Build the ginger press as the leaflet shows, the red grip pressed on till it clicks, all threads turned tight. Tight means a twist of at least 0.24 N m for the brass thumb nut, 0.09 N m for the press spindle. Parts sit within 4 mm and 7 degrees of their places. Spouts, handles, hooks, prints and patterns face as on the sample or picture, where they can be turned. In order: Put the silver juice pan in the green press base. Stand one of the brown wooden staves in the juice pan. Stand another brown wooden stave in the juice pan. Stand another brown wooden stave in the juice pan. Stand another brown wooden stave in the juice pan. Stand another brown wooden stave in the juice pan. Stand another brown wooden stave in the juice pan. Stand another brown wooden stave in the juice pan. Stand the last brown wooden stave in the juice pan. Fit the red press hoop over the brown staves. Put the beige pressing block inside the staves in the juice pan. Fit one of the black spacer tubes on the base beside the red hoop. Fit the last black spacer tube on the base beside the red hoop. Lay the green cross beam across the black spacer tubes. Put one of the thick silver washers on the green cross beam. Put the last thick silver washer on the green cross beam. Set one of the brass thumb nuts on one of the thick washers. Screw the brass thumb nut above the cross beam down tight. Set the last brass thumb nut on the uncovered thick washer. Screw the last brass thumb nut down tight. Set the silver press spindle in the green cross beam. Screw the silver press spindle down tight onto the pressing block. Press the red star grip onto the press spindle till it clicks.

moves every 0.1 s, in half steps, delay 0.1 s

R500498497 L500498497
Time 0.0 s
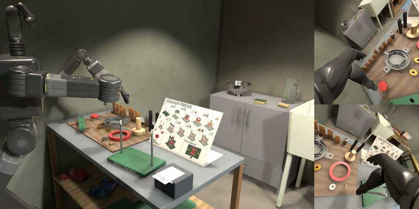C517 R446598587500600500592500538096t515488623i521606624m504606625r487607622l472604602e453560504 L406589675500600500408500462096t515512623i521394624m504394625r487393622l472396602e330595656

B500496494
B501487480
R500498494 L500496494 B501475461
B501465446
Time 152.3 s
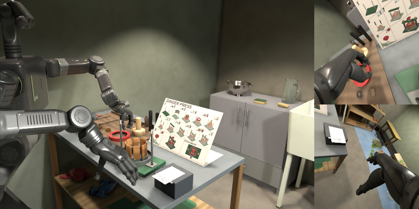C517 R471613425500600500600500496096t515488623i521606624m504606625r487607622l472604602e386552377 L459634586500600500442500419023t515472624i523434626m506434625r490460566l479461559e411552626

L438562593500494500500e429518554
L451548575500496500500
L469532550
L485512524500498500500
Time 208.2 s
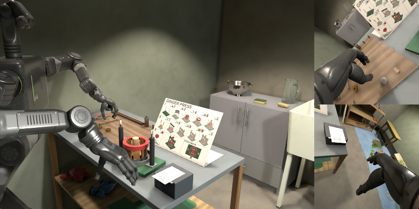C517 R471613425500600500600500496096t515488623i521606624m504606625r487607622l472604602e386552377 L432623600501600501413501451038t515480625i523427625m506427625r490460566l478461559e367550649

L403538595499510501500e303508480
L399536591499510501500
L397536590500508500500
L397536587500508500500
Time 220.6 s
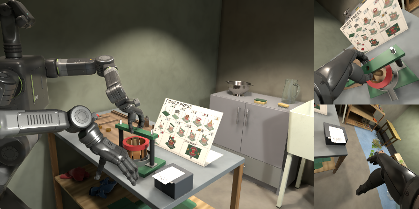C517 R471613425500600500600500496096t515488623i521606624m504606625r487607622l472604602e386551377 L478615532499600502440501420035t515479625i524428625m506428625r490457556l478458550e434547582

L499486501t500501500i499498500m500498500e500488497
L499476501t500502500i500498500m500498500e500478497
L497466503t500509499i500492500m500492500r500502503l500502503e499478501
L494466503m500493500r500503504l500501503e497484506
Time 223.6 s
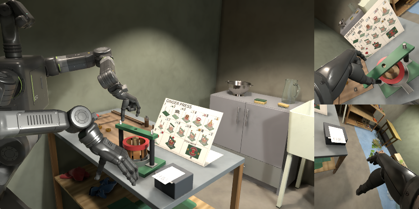C517 R471613425500600500600500496096t515488623i521606624m504606625r487607622l472604602e386551377 L467602545500600501420501441044t515496625i515417618m506456575r490460566l478461560e426536604

L426494587500558500500t500496494i501508490e410486632
L427506585500556500500t501490486i501503496
L430524582499554501500t500489484i500502499
L434554578499550501500t501490487
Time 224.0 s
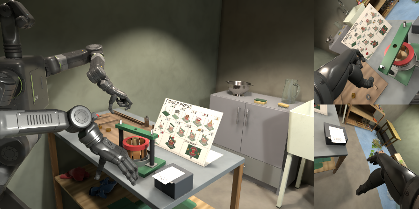C517 R471613425500600500600500496096t515488623i521606624m504606625r487607622l472604602e386552377 L454602560501600501404501471033t516488616i516424608m506456575r490460566l478461560e412535624

L438580574499548501500t499498503i500506499m500500499l501499499
L442596572500546500500t499504503i500501500l501500500e379556572
L444602571500546500500t500500498e377546556
L442606569499546501500t501492494i501505498m500500499r500500499l500500499e376548542
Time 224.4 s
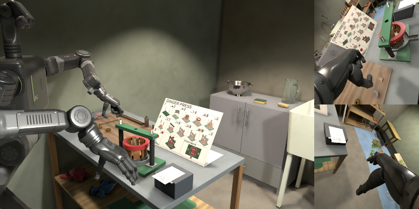C517 R471613425500600500600500496096t515488623i521606624m504606625r487607622l472604602e386552377 L442618574500600501400500504029t515485613i517427607m506456574r490460566l479461560e388545642

L442608569499544501500t500500497i500499500m500500501r500500501l500499500e380546532
L445602569500542500500t500500499m500500501l500499500e400536518
L450594563500540500500t500501499r500500501l500500501e424522510
L461574549500532500500e452514504
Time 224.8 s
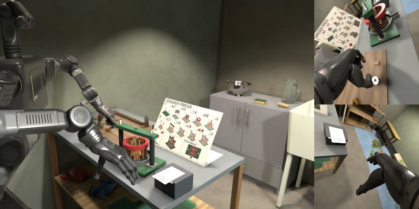C517 R471613425500600500600500496096t515488623i521606624m504606625r487607622l472604602e386552377 L431639588500600501406500534026t516483608i517426607m506456574r490460566l479460560e365554649

L475548532499522499500e473506502
L489522514499512499500e489504500
L497508506
hold
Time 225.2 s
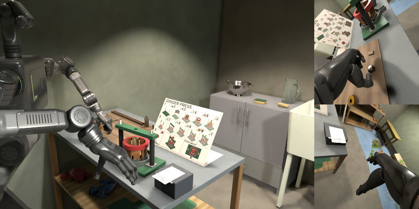C517 R471613425500600500600500496096t515488623i521606624m504606625r487607622l472604602e386551377 L426648593500600500411500546025t516481607i516426607m506456574r490460566l479461560e358555649

hold
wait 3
L503502497
hold
L504500498
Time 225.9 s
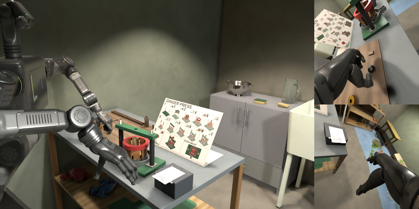C517 R471613425500600500600500496096t515488623i521606624m504606625r487607622l472604602e386552377 L426648593500600500411500546025t516481607i516426607m506456574r490460566l479461560e358556649

hold
hold
L500500500
L500502500
L500510500
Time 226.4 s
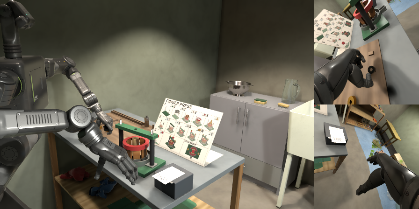C517 R471613425500600500600500496096t515488623i521606624m504606625r487607622l472604602e386552377 L426649593500600500411500546025t516481607i516426607m506456574r490460566l479461560e359556649

L500520503
L500532503
L500536503
L500528500
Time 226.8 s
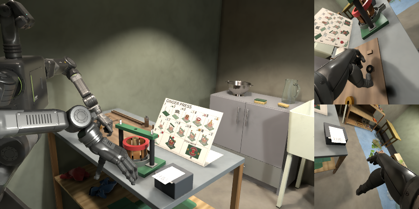C517 R471613425500600500600500496096t515488623i521606624m504606625r487607622l472604602e386552377 L426652593500600500411500546025t516481607i516426607m506456574r490460566l479461560e360557649

L500516500
hold
L500502500
hold
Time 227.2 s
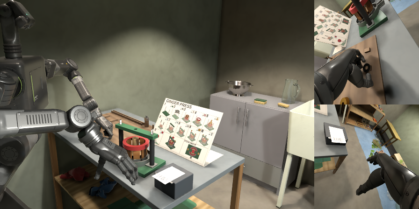C517 R471613425500600500600500496096t515488623i521606624m504606625r487607622l472604602e386552377 L426656593500600500411500546025t516481607i516426607m506456574r490460566l479461560e362559649

hold
Lt500499500i500501500
Lt500495500i500505501
hold
Li501505500
Li501506500
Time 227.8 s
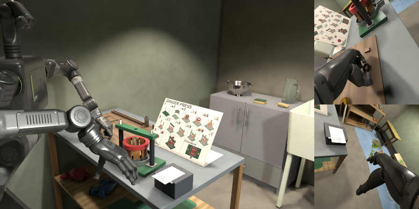C517 R471613425500600500600500496096t515488623i521606624m504606625r487607622l472604602e386552377 L426657593500600500411500546019t516477607i517430608m506456574r490460566l479461560e362559649

Lt501498500
Lt501498500i501505500
Lt501497500i501505500
Lt500500499i500501499
Lt500499499i500502499m500500499r500500499l500500499
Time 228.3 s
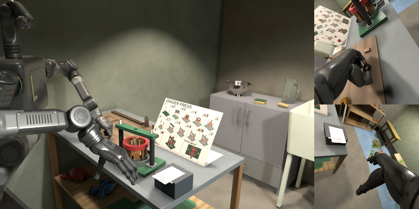C517 R471613425500600500600500496096t515488623i521606624m504606625r487607622l472604602e386552377 L426657593500600500411500546014t517475607i518435608m506456574r490460566l479461560e362559649

Lt500497499i500503498m500500497r500500497l500500497
L501498501t500497499l501500497
L501496501t500496499i500505499m500500497r500500497
L501488501i501505498m500500497r500500497l501499497
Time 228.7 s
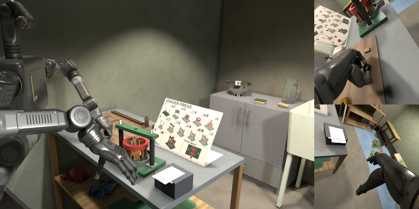C517 R471613425500600500600500496096t515488623i521606624m504606625r487607622l472604602e386552377 L426656593500600500411500546013t517474607i518435608m506456572r490460564l479461558e362559649

L500478500m500500497r500500497
L511458491m500500497r500500497
L525440480m500500497r500500497l500500498
L551428461
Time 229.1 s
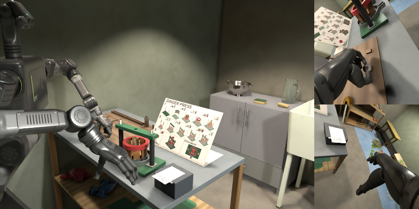C517 R471613425500600500600500496096t515488623i521606624m504606625r487607622l472604602e386552377 L427652593500600500411500546013t517474607i518435608m506456569r490460561l479460555e361558649

L572428445m500500497r500499498l500499498
L588428432e599480481
L593430426e610476472
L596430426m500499499r499499499
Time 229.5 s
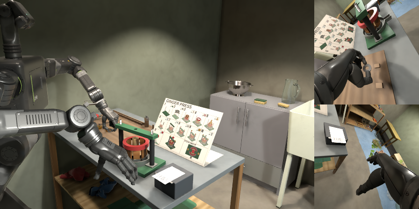C517 R471613425500600500600500496096t515488623i521606624m504606625r487607622l472604602e386552377 L439638583500600500411500546013t517473607i518435608m506456565r491459558l479459553e372555647

L592432427
L593430426
L592430427500500500500
L590432426
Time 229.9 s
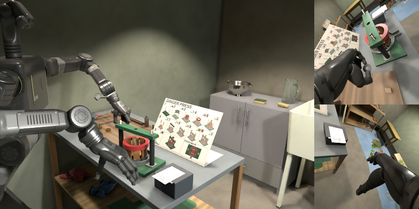C517 R471613425500600500600500496096t515488623i521606624m504606625r487607622l472604602e386552377 L458625568500600500411500546013t517473607i518435608m506455564r490459558l479459552e393549639

L587432423e585464432
L583438413e582462423
L578444403e580468413
L570456395e574480408
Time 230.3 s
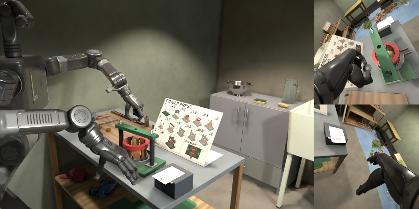C517 R471613425500600500600500496096t515488623i521606624m504606625r487607622l472604602e386551377 L476611552500600500411500546013t517473607i518435608m506455564r490459558l479459552e411542626

L565456391e569482399
L560464391
L557470394
L546488414
